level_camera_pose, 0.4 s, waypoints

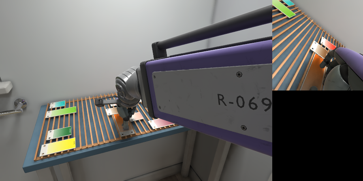R -51 374 484, 1 100 -1, -23 1 97, 25, tips 16 18 106, 17 79 105, 6 36 87, -9 32 78, -18 32 70. Base. Camera 396, 0 45 89, 100 1 0
R487593371501600499477501597025t500500500i500500500m500500500r500500500l500500500 B500500500

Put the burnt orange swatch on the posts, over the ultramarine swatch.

R488593372500600500422500563025r500500499
